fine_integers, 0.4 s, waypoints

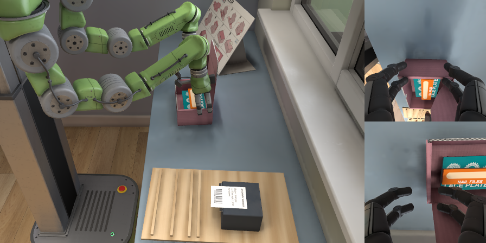R 531 55 831, 14 1 -99, -10 100 0, 46, tips 18 -31 131, 18 31 131, -18 30 131, -18 -31 131. L 475 290 825, 3 -29 -96, 100 10 0, 75, tips 18 46 147, 18 -46 146, -18 -45 147, -18 46 147. Base. Camera 492 -992 1623, -3 77 -64, 100 4 0
53120,5474,83081,-1479,29973,101,4602,1838,-3102,13058,1842,3099,13065,-1842,3032,13054,-1842,-3112,13081,47452,29019,82506,19557,21536,-2903,7524,1824,4557,14676,1842,-4567,14613,-1842,-4522,14657,-1842,4596,14662,0,0,0

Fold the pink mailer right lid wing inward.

52069,4310,82963,-1490,29976,120,4571,1837,-3098,13079,1842,3128,13074,-1842,3183,13060,-1842,-3099,13106,47287,28974,80985,19690,21731,-2922,7511,1830,4569,14615,1842,-4557,14621,-1842,-4458,14837,-1842,5664,14742,12,-16,-3
